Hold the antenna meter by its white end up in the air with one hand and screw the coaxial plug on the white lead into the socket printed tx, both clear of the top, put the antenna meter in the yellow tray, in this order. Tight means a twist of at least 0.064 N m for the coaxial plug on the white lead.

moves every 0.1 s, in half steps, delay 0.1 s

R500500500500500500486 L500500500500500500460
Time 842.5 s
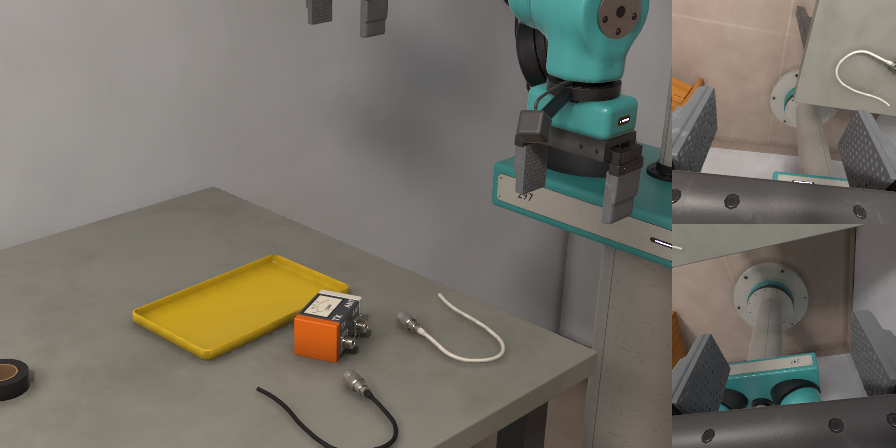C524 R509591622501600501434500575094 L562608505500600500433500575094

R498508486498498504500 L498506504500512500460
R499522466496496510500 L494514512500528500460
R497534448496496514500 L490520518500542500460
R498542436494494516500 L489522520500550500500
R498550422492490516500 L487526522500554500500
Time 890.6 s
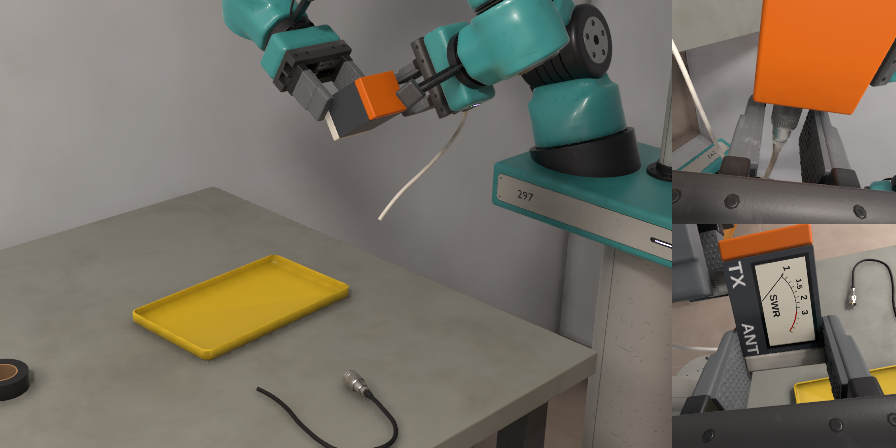C524 R508605573559546434426500433055 L526600576442548566468412536029

R512524486447500451500 L500496498555502549500
R512522484449500453500 L500494498555500549500
R514518482449500453500 L500496498555500549500
R517516480447500453500 L502498496553500549500
R519514478449500455500 L502498496553500549500
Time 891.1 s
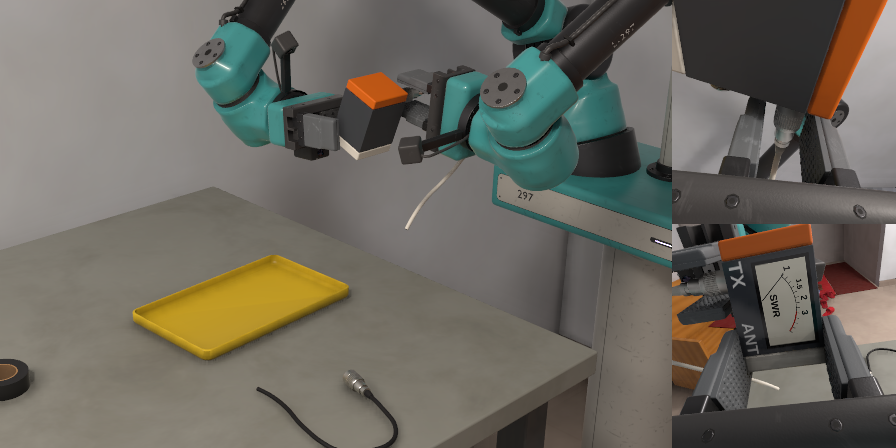C524 R512611569566484426425500433055 L526599576435484574510401487029

R514510482459500463500 L502498496545500541500
R508504490471500475500 L502500498529500529480
R502500500494500494500 L502500498506500506500
R494498508516500512500 L500502500484500486500
R488488514533502531500 L500500504465500469500
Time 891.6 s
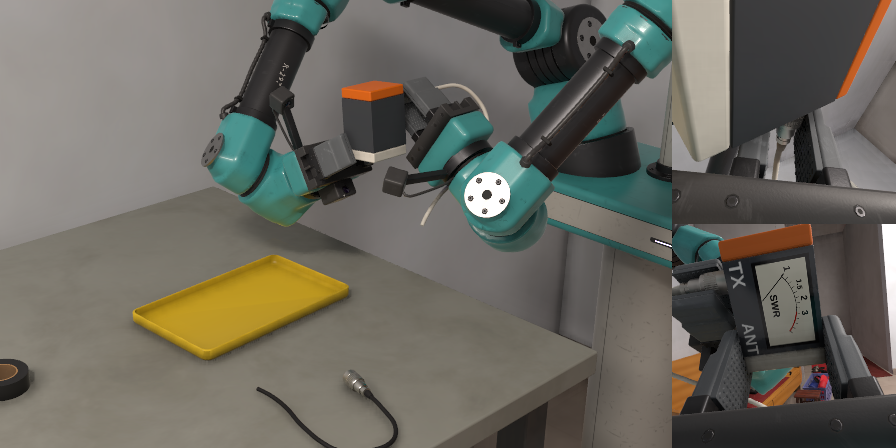C524 R515613565557447437425500433055 L526599575444446563536416460018

R484488518545500541500 L498504504453500457500
R481482520549500545500 L500502504447500451500
R481480520549500543500 L498504502447500451500
R486476518551502545500 L500502500447500451500
R486474516551502545500 L500504500445500451500
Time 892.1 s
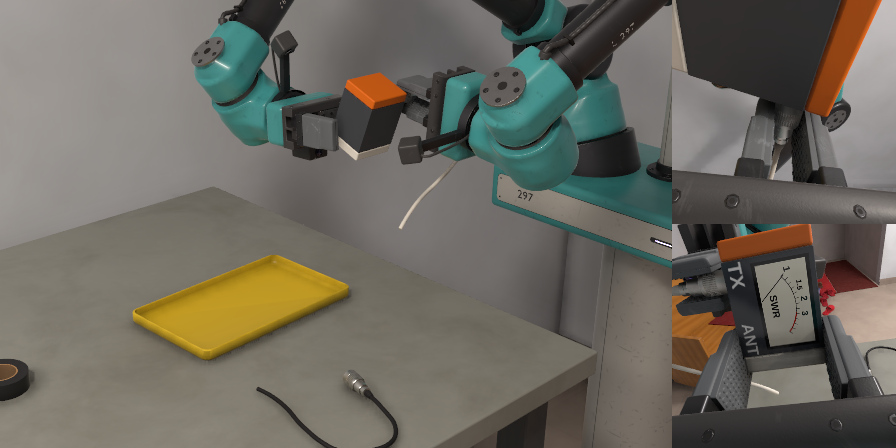C524 R511610570567498426426500433055 L526600576434498575502400498017

R488472512549500545500 L500504500445500451500
R490468510551500545500 L500502500447500451500
R492468508551502547500 L500502498447500451500
R494468504549502547500 L500502498445500453500
R498468500549502545500 L500502498447500453500
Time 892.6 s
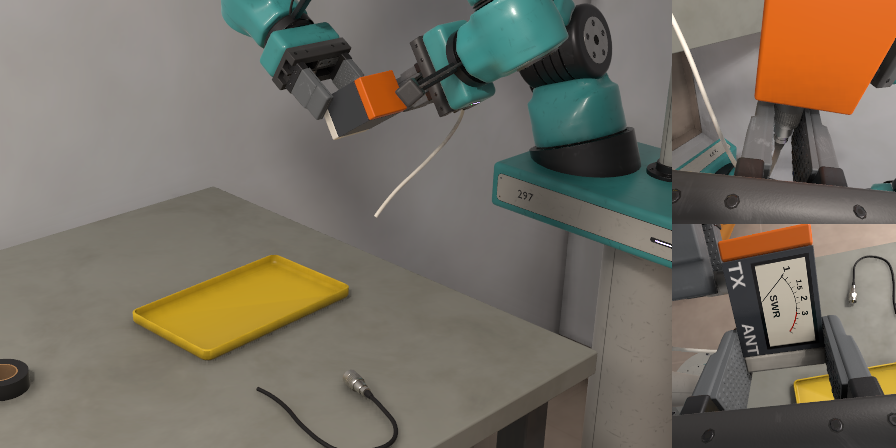C524 R508603573555558440426500433055 L526601576448561560459421545017

R500468498547502543500 L500502498449502455500
R500476496537502535500 L500502498459502463500
R502484496525500525500 L500502500473500475512
R500498498504500504500 L500502502496500496500
R500512502482500484500 L502502504518502514500
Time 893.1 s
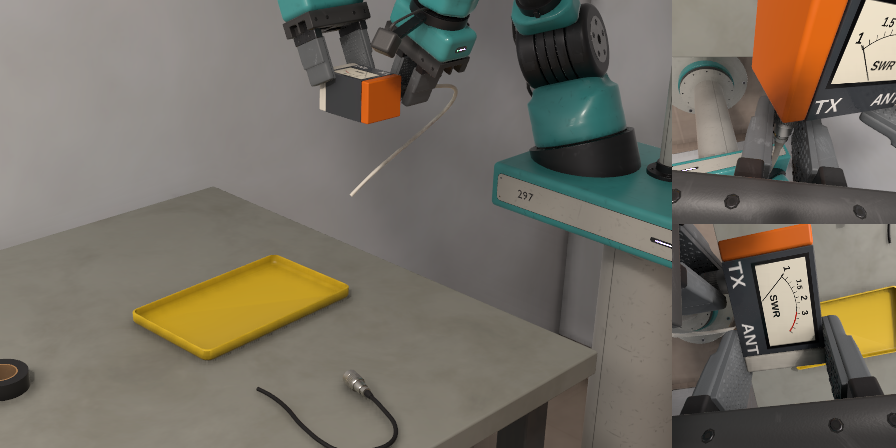C524 R507595573527591469426500433055 L526601575475593526438464569018

R498524504467500467500 L502502502537502531500
R500530502455498457500 L500500502549502543500
R500532500451498453500 L498498500553500547500
R502530498449500453500 L500498502553500547500
R506530494449500453500 L500498502553500547500
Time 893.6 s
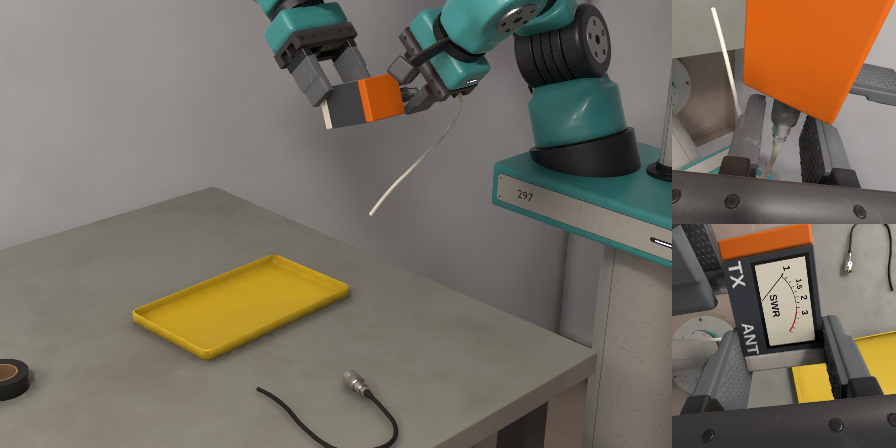C524 R508602573550566444426500433055 L526601576452569554454428552029

R508530492449500453500 L500496502555502549500
R510528488449498453500 L500496500555502551500
R512524486449498453500 L500496498555500549500
R514522482447500453500 L500496498555500549500
R514518482447500453500 L500496498555500549500
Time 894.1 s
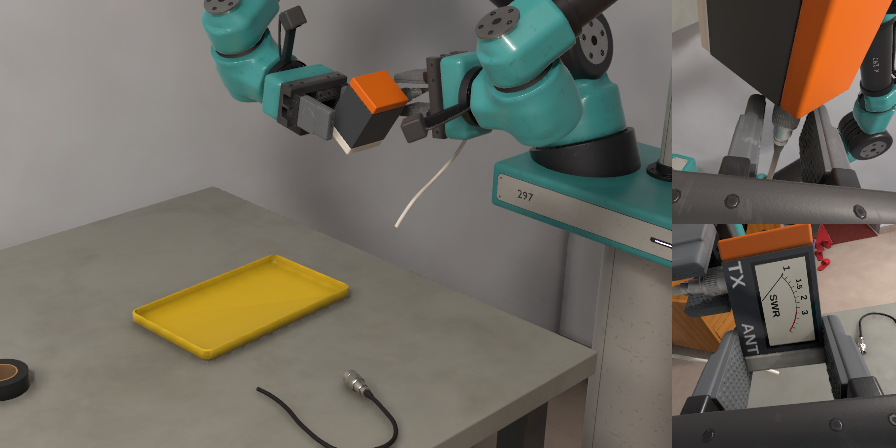C524 R510609571567510426426500433055 L526600576434511574493401508029

R517516480447500453500 L502496498555500551500
R519514480449500453500 L502498496553500549500
R516510482457500461500 L502500496545500541500
R510506488469500471500 L502500498533500531500
R506502492482500484500 L502500498518500516500
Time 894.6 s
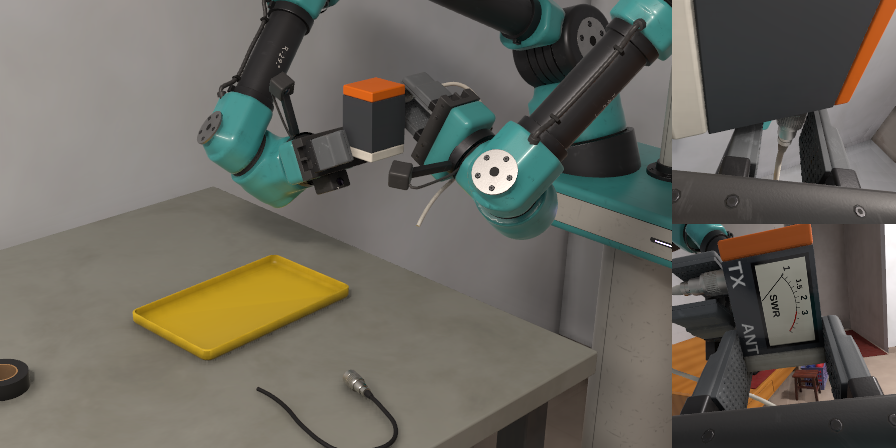C524 R514613566558452435425500433055 L526599576442451565533413463029

L502500500506502506500
hold
hold
R500500500
hold
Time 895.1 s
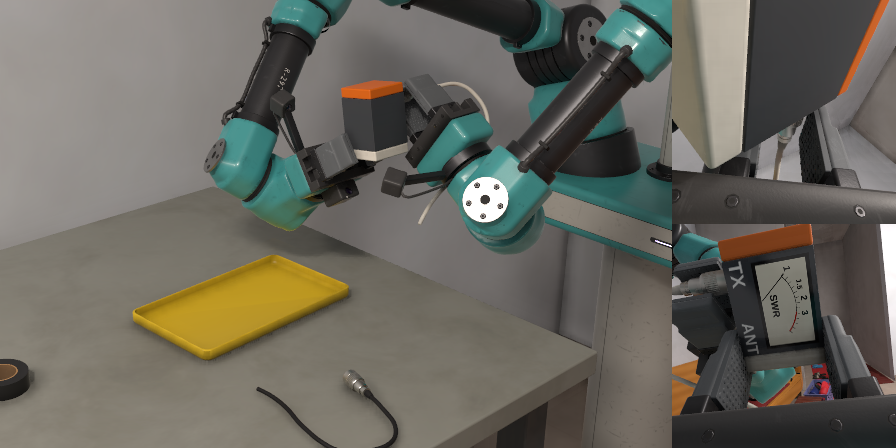C524 R515613565555443439425500433055 L526599576446441561539419456029

hold
L500498500
hold
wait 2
R496498506510500510500 L500502500490500490480
R492496510523500521500 L498502500477500479500
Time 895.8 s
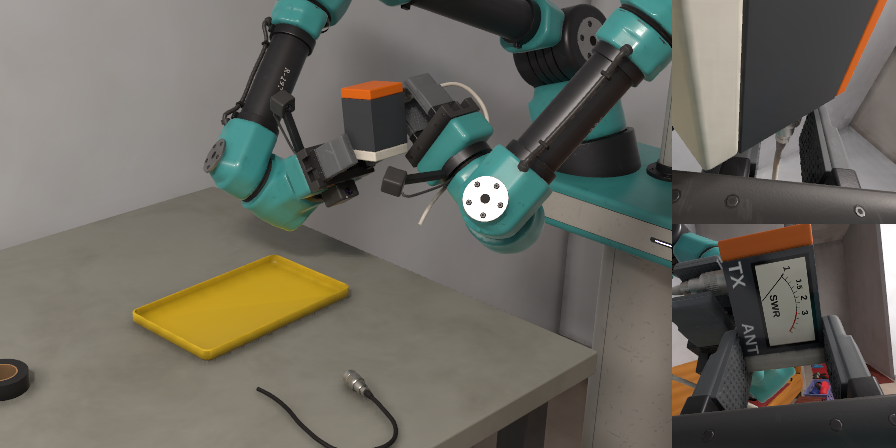C524 R515613565555444438425500433055 L526599576446442561538418457029

R486490516535500533500 L498500502463500467500
R481488520545502541500 L498502502453500457500
R481480522549500545500 L500502504447500453500
R483480520549500545500 L500504502447500451500
R486476516549500543500 L500504500447498451500
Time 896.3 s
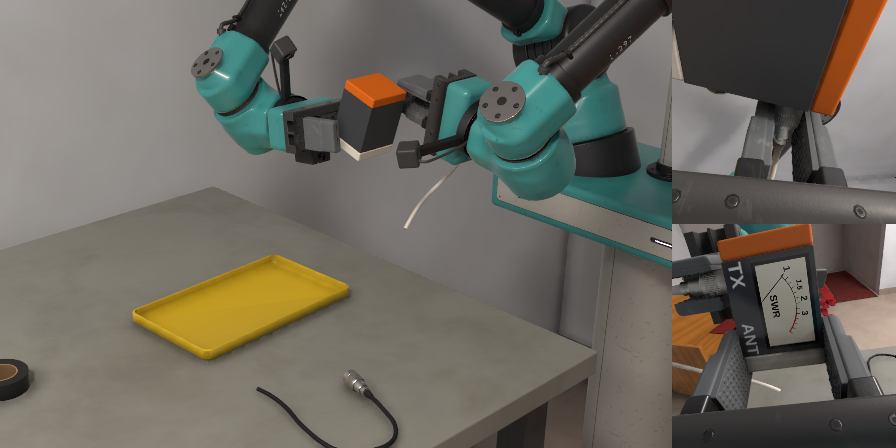C524 R511610569567492426425500433055 L526599576434491575506400494017

R486474516549500545500 L500502500445498451500
R488470514551500547500 L500502500445500451500
R488470512551502547500 L500502498445500451500
R492468508549502547500 L500502498447500451500
R494468504549500545500 L500502498447500453500
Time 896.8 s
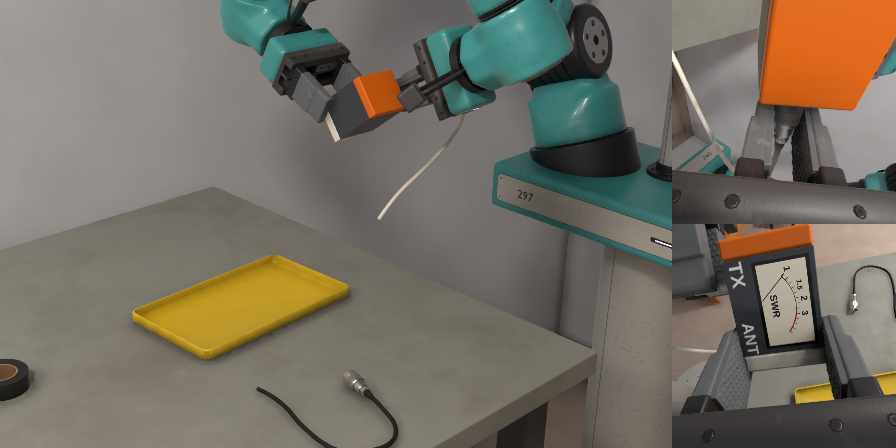C524 R508603573557553437426500433055 L526600576445556562463417541017

R498468500549500545500 L500502498447500453500
R500470498547502543500 L500502498449500453500
R502474498537502537500 L500500500459502463500
R502484496525502525500 L500502500473502475512
R502498498506500504500 L500502502494500494500
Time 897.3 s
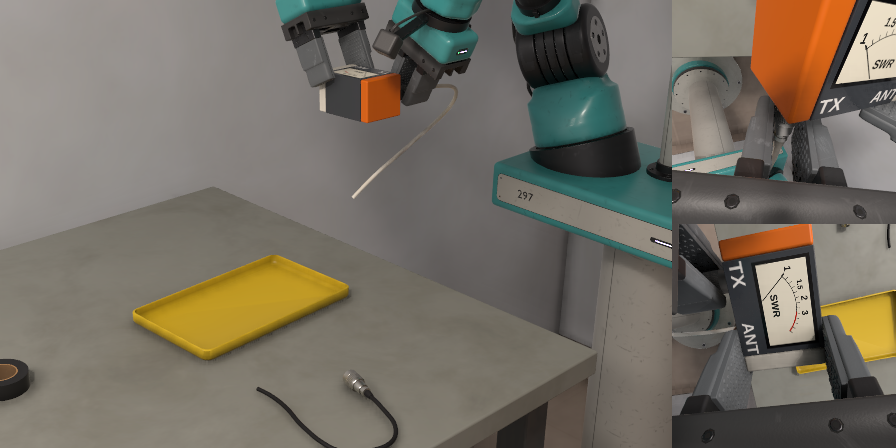C524 R507595573528590467425499434055 L526600575474592528439462569018

R502512500486498486500 L500502502516500512500
R498520504471498471500 L502502502533500527500
R498526502459500463500 L502500504543502537500
R498530500455500459500 L500500502547502543500
R504528498455498459500 L500498502547500543500
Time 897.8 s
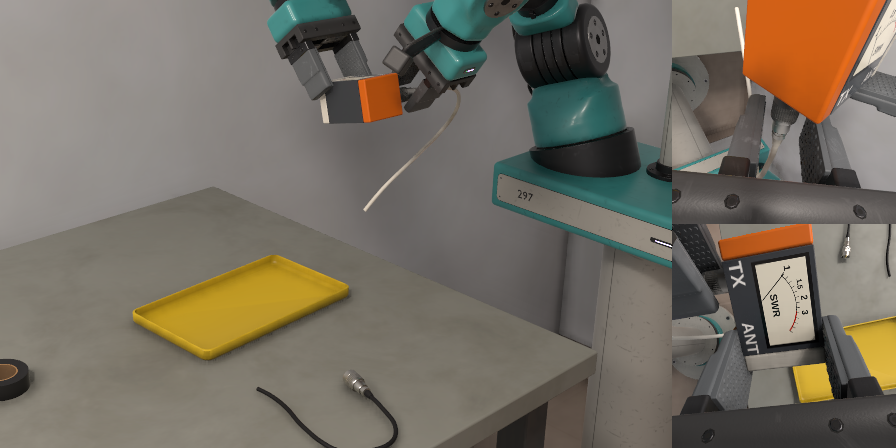C524 R507600573544574449425499434055 L526600576458577548449437558029

R504528496455498457500 L498498500549500543500
R506524494455500457500 L500498502549502543500
R506526492455500457500 L500498500549502543500
R508522490453498459500 L500496500547500543500
R510524486453498457500 L500498500549500545500
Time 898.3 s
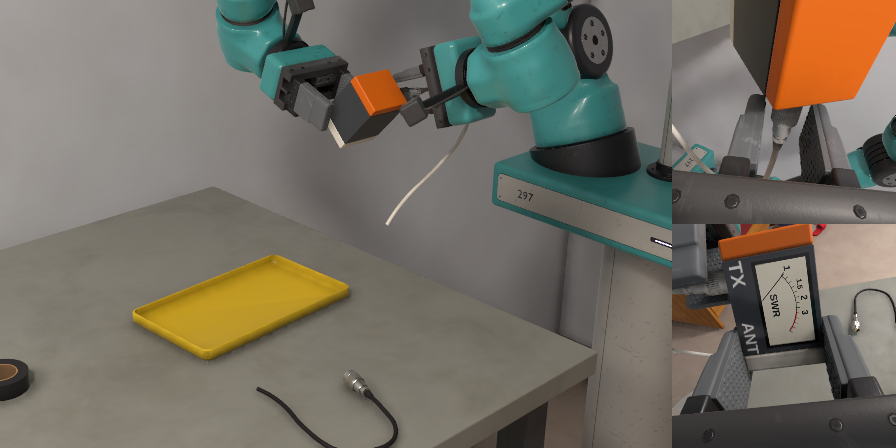C524 R509607572564527428425500434055 L526600576437529572480404522029

R514522486453500457500 L500496500549500545500
R514518484453500457500 L500496498549500545500
R514514484455500459500 L502496498547500543500
R512512486463500467500 L502500496539500537500
R508506490475500477500 L502500498527500525471
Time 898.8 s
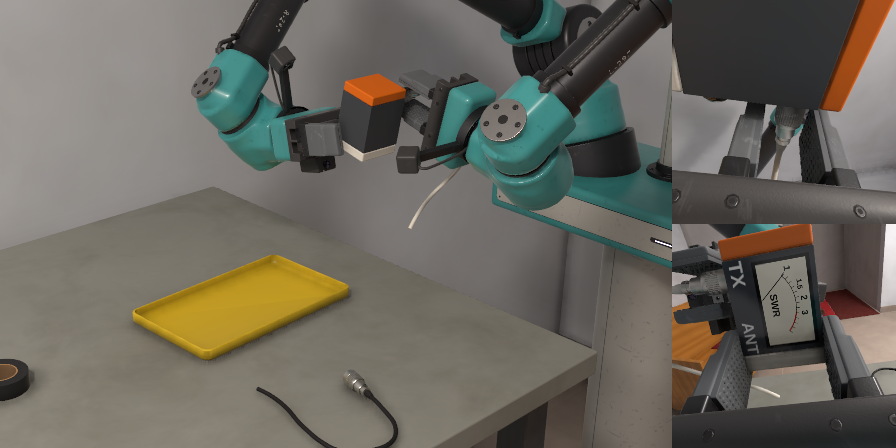C524 R513612568564472428425500434055 L526599576436472571518404479029

R502502498494500494500 L500500500506502506500
R494496506514500512500 L500500502486502488500
R490488514529500527500 L500500502469500471500
R486486516539500535500 L498504502459500461500
R486480518543500541500 L500502502453500457500
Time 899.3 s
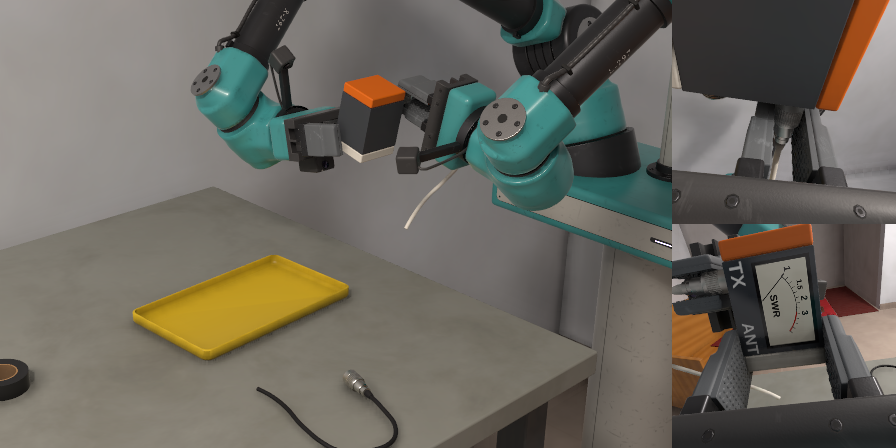C524 R512611569565483426425500434055 L526599576435483574511401487017

R486480516545500541500 L500504500453500457500
R488476514545500541500 L500502500453500457500
R488476512545500541500 L500502500453500457500
R492472510543500541500 L500500498453500457500
R492474508543500541500 L500500498453500457500
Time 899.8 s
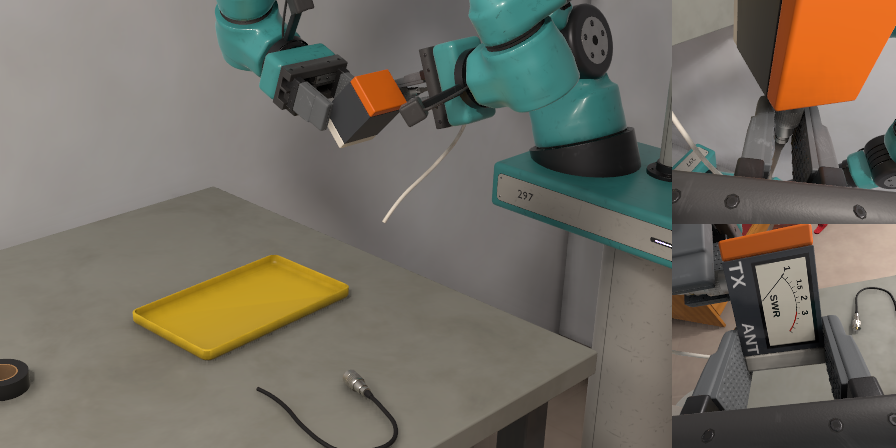C524 R508605573562538431426501433055 L526600576440541568473409530017

R494472506545500543500 L500502498453500457500
R496472502545500543500 L500502498453500457500
R500472498545500543500 L500502498451500457500
R504472498543502541500 L500502500453500459500
R506476496535502535500 L500502500463500465500
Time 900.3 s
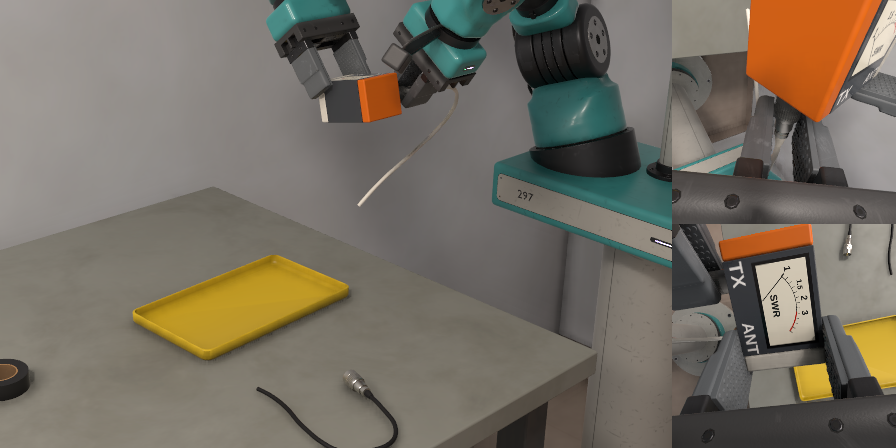C524 R507598574539582457426500433055 L526600575465585540444447563018

R506484496525500523500 L500504500473500475500
R504494496514500510500 L498504500484500486500
L500504502
hold
hold
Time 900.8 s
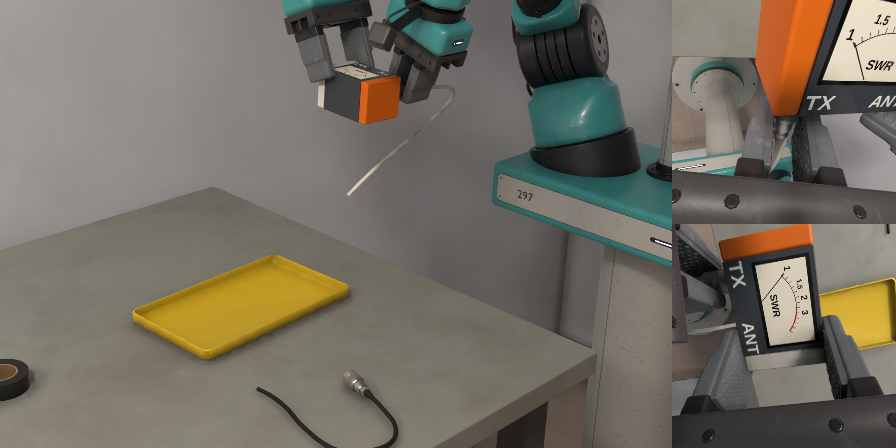C524 R507595573525592471425499433055 L526600575478595524437468571017

hold
hold
hold
L500502502502500500513
hold
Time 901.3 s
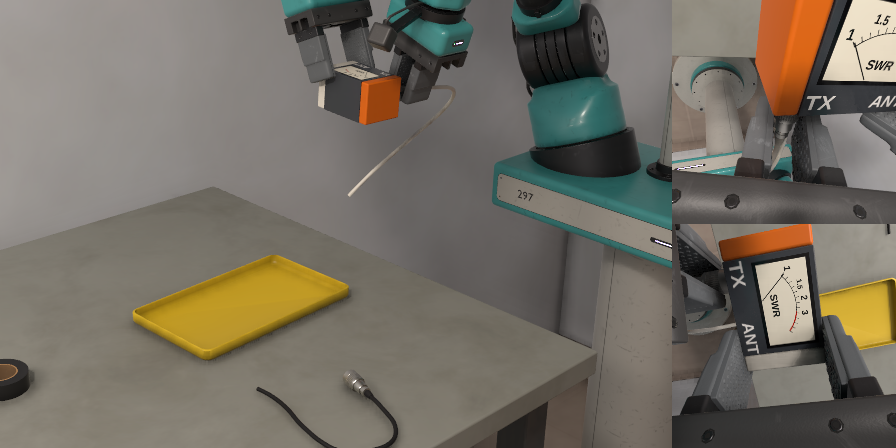C524 R507595573525592471425499433055 L526600575478595524437468571017

R502500500
R500500500500500500500
hold
L504488496
L510464490
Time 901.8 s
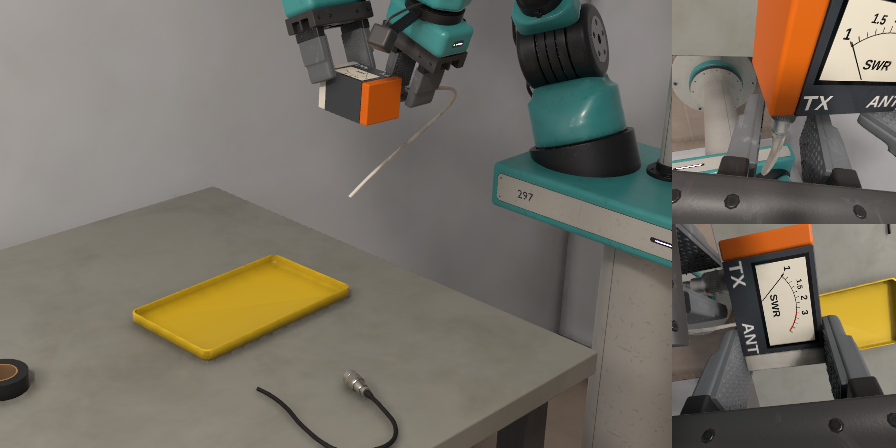C524 R508595573525592471425499434055 L526600575478594525437467570030

L523446481
L535444469
R488506504 L551460459
R470518509500498498500 L565482450
R452530515 L569500448
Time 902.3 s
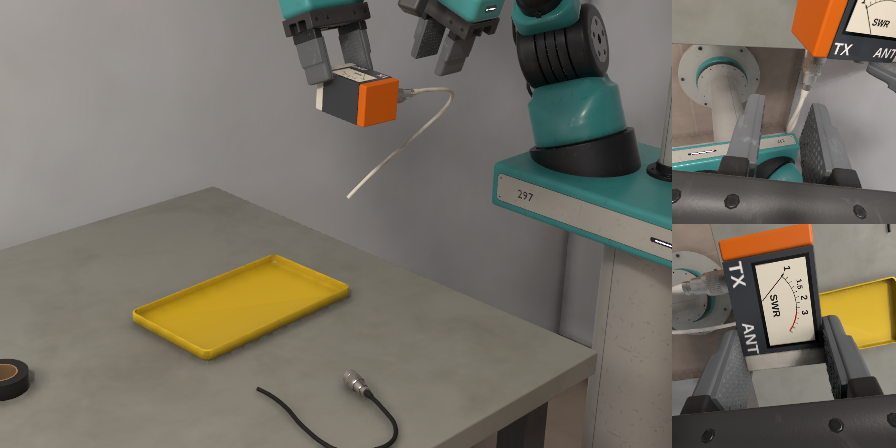C524 R506596573525592471425500433055 L535588567478594524437467570030

R440534516498498498500 L565506452
R428538518 L557506459
R419548520498498498500 L551506461
R417550522 L543504469
R413550522498498500500 L537504473
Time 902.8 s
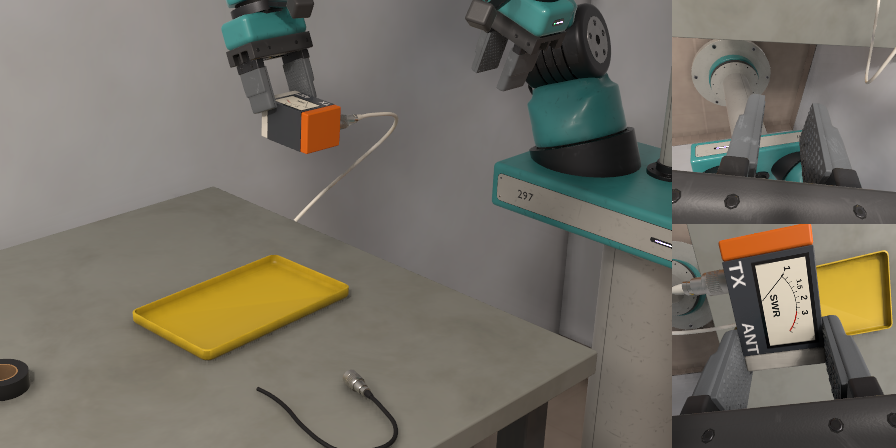C524 R487607579528591471427500432055 L551590555478594525437467570030

R415548522498496500500 L524502483
R415552522498498498500
R426562516498498498500 L502500500
R442576504
R470584491
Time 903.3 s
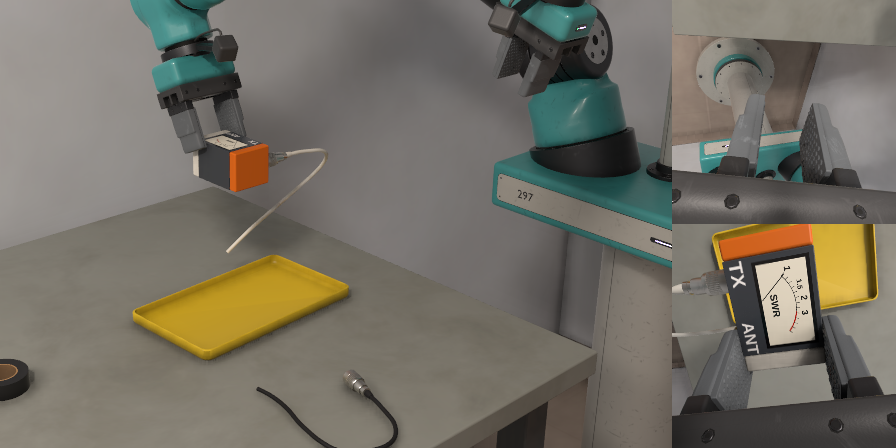C524 R466623584529591470428500430055 L555590552478594525437467570030

R498586482
R519578474
R525572475
R525564477
R521558479
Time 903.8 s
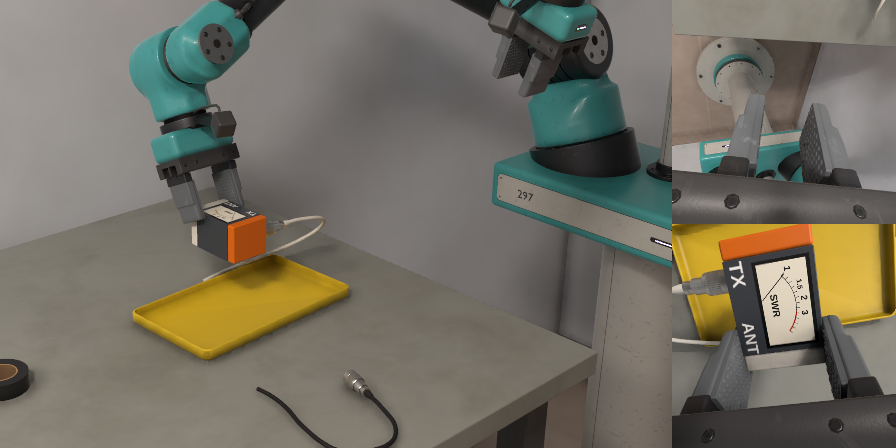C524 R467645579529591470428500430055 L555590552478594525437467570030

R516552482
R512546488
R508536494
R504532496
R502520498
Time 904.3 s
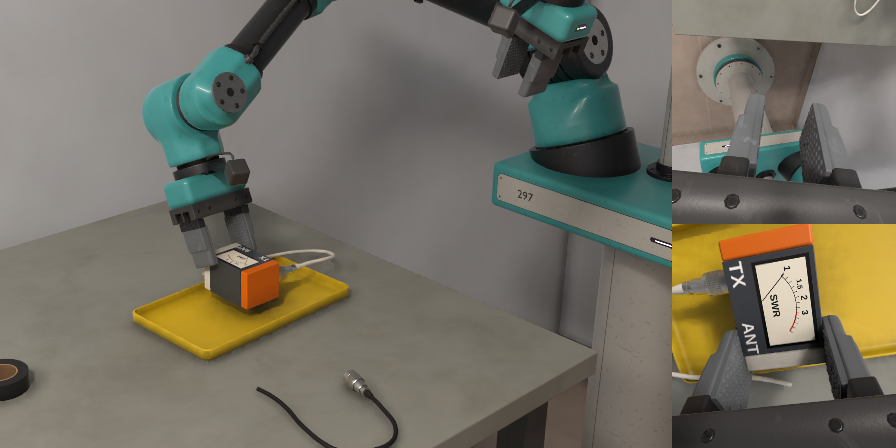C524 R471658575529591470428500430055 L555590552478594525437467570030

hold
hold
hold
R500502500
R500506500
R500508500
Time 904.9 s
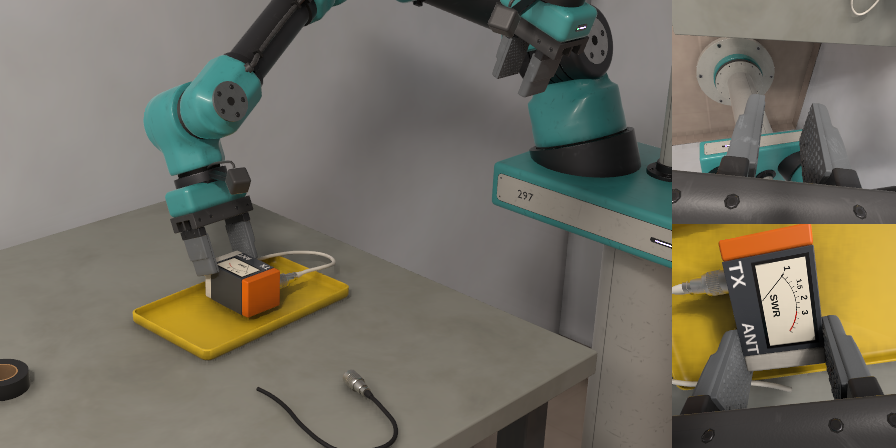C524 R471660575529591470428500430055 L555590552478594525437467570030

R500506500
R500508500
R500510500
R500498500500500500500
hold
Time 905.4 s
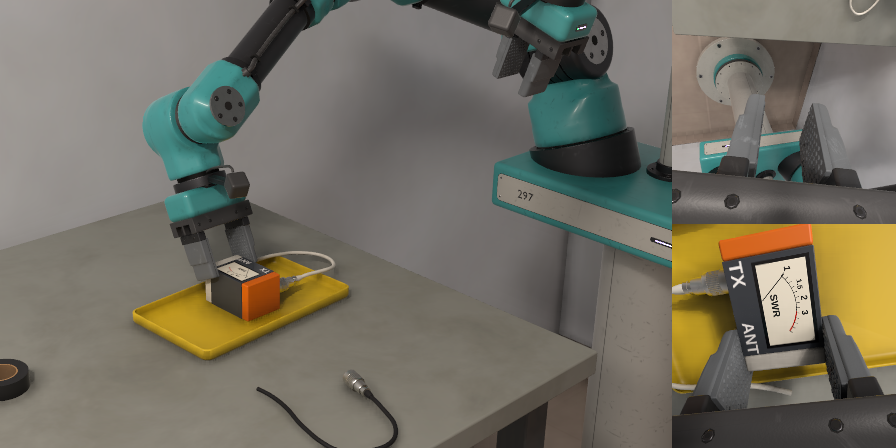C524 R471661575530590470428500430055 L555590552478594525437467570030

hold
hold
hold
hold
R500500500500500500524
hold
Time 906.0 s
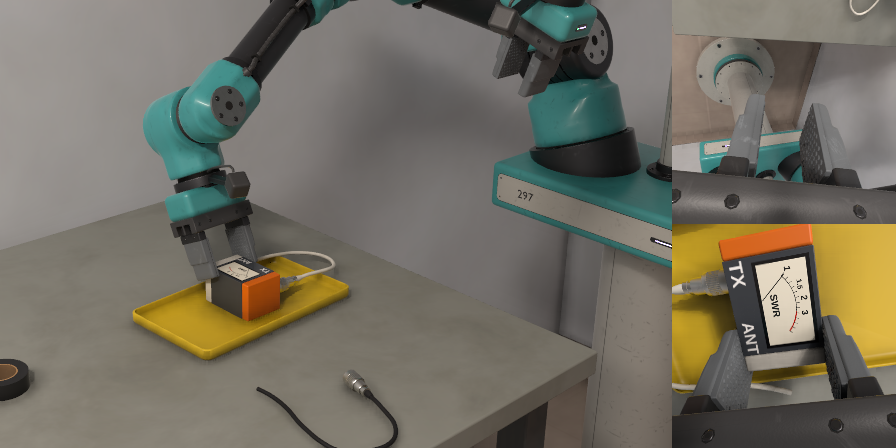C524 R471661575530591470428500430055 L555590552478594525437467570030

hold
hold
hold
hold
R498494502
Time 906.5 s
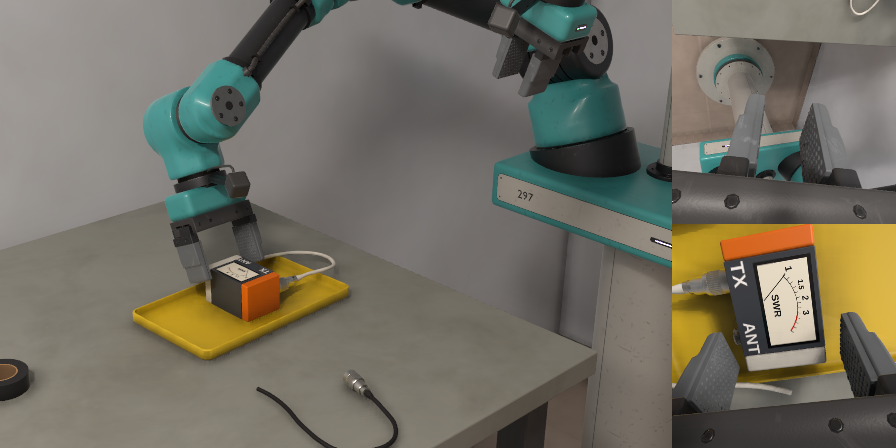C524 R471661575530590470428500430079 L555590552478594525437467570030

R492476508
R486456514
R486442518
R486436516
R490434510
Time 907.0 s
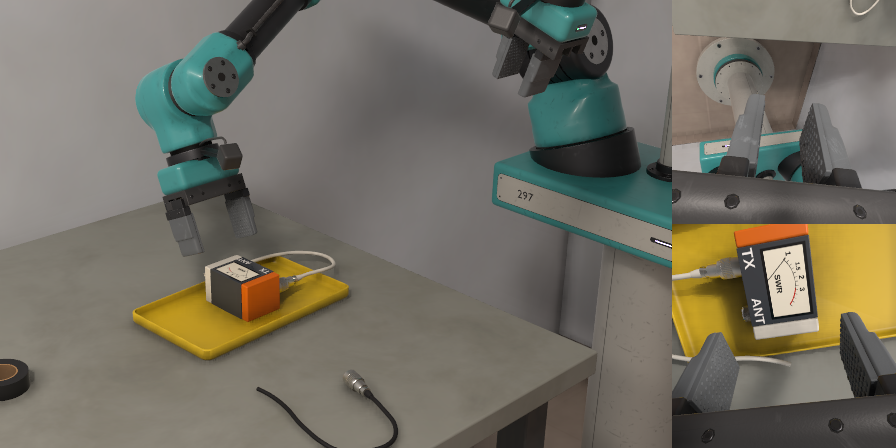C524 R468651578530590470428500430079 L555590552478594525437467570030

R496436504
R500442502
R500450500
R500458500
R500468500
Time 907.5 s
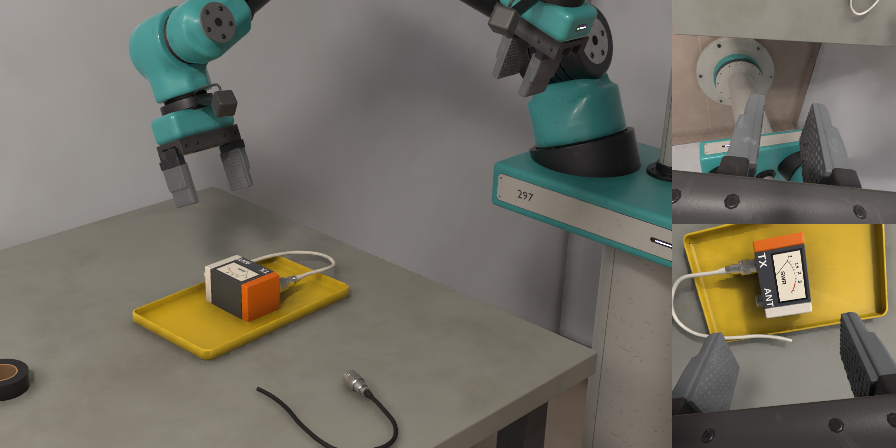C524 R467635579530591470429500430079 L555590552478594525437467570030

R500484500
R500494500
hold
hold
hold
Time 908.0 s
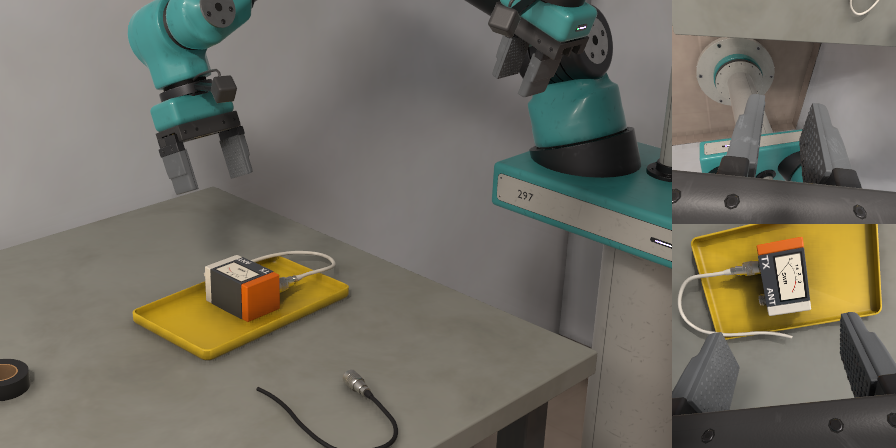C524 R467632579530591470429500430079 L555590552478594525437467570030

hold
hold
hold
hold
hold
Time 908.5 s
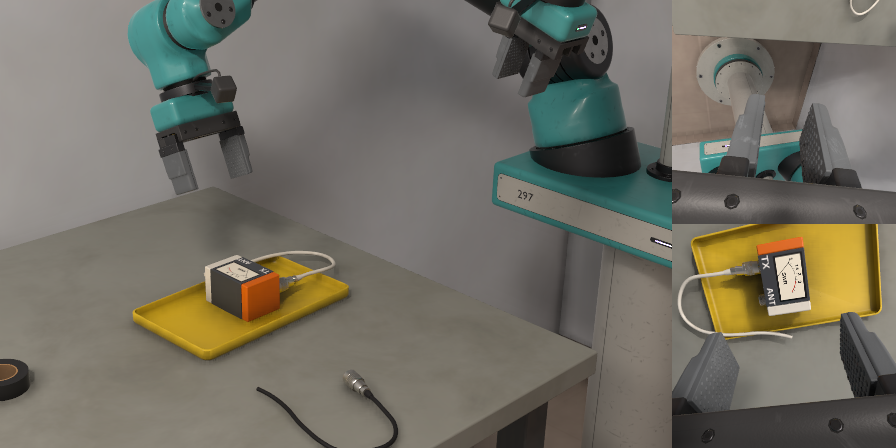C524 R467632579530590470429500430079 L555590552478594525437467570030

done
